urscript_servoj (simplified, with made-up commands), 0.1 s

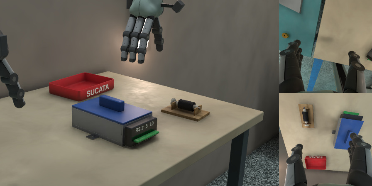R joints 117 27 -119 100 -70 20 71, 543 -151 184, -1 0 -100, 0 100 0, 126, tips 0 -75 145, 23 74 147, 0 74 147, -23 74 147. L joints 113 40 -125 85 -72 19 -137, 595 321 156, -1 0 -100, 0 -100 0, 126, tips 0 76 145, 23 -74 147, 0 -74 147, -23 -74 147. Torso joints 788. Base. Camera 77 767 401, 44 -84 -31, -88 -47 3
right: servoj([2.0338, 0.4764, -2.0757, 1.7505, -1.2234, 0.3529, 1.2318])
right: rq_move(0)
right: set_thumb([0.000, -0.075, 0.145])
right: set_index([0.023, 0.074, 0.147])
right: set_middle([0.000, 0.074, 0.147])
right: set_ring([-0.023, 0.074, 0.147])
left: servoj([1.9749, 0.7019, -2.1739, 1.4874, -1.2635, 0.3314, -2.3973])
left: rq_move(0)
left: set_thumb([0.000, 0.076, 0.145])
left: set_index([0.023, -0.074, 0.147])
left: set_middle([0.000, -0.074, 0.147])
left: set_ring([-0.023, -0.074, 0.147])
set_torso([0.788])
set_base([0.000, 0.000, 0.0000])

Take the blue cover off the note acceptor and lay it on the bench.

right: servoj([2.0422, 0.4891, -2.0708, 1.7759, -1.2258, 0.3465, 1.2441])
left: servoj([1.9872, 0.7162, -2.1684, 1.5190, -1.2683, 0.3222, -2.3826])
set_base([0.031, 0.017, 0.0309])
